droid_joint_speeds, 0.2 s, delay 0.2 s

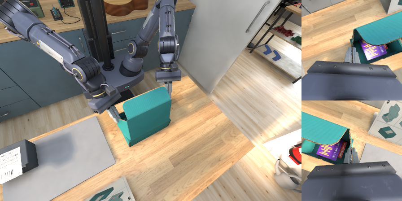R joints -1 12 20 98 -32 44 5, 528 -135 187, 56 17 -81, 42 -90 10, 2. L joints 4 13 28 99 -38 46 12, 524 128 188, 56 -15 -81, -39 -92 -10, 2. Torso joints 387. Base. Camera 799 -191 714, -45 35 -82, 50 86 10

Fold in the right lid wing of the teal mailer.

[-0.52, -0.01, -0.24, 0.41, -1.05, -0.09, 1.98, 1.00, -0.54, 0.01, -0.24, 0.39, -1.01, 0.01, 1.98, 1.00, 0.000, 0.000, 0.000, 0.00]
